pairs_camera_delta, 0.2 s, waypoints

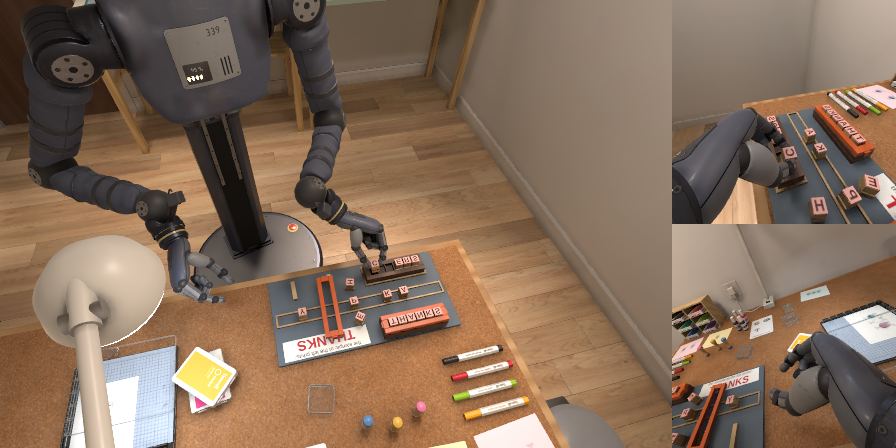R -234 135 762, 80 49 35, -21 77 -60, 15, tips 15 26 124, 15 67 125, 6 43 74, -10 40 66, -21 39 60. L 90 89 870, 23 94 26, -97 25 -3, 5, tips 16 -33 124, 17 -61 125, 7 -45 63, -10 -43 55, -22 -42 51. Base. Camera 811, 0 -61 -79

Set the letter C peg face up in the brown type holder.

R: position x=+0 y=+0 z=-1 rotation rx=+0.0 ry=+0.4 rz=-0.2 grip=-1 thumb thumb_x=+0 thumb_y=+0 thumb_z=+0 index index_x=+0 index_y=+0 index_z=+0 middle middle_x=+0 middle_y=+0 middle_z=+0 ring ring_x=+0 ring_y=+0 ring_z=+0 little little_x=+0 little_y=+1 little_z=-1 | L: position x=-1 y=+4 z=+4 rotation rx=+1.1 ry=+0.5 rz=-1.8 grip=-5 thumb thumb_x=+2 thumb_y=-14 thumb_z=-5 index index_x=+2 index_y=+15 index_z=-5 middle middle_x=+0 middle_y=+1 middle_z=+0 ring ring_x=+0 ring_y=+0 ring_z=+0 little little_x=+0 little_y=+0 little_z=+0 | base forward=+0 left=+0 turn_left=+0.1
